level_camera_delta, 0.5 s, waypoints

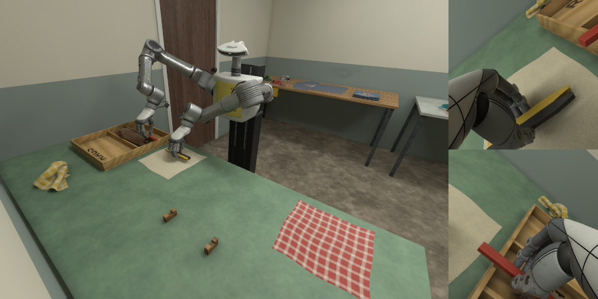R -420 508 1036, 0 100 0, -55 0 -84, 9, tips 16 35 135, 25 61 135, 6 60 135, -11 59 131. L -234 557 934, 0 100 1, 60 -1 80, 24, tips 16 -34 133, 25 -74 136, 6 -74 136, -11 -73 132. Base. Camera 1410, 1 50 87, 100 -3 0

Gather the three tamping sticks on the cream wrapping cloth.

R499500500500500500491t496518494i498492497m499493496r501499500 L498509502500504500486t501486496i499510498m500501500r500503499 B500500500
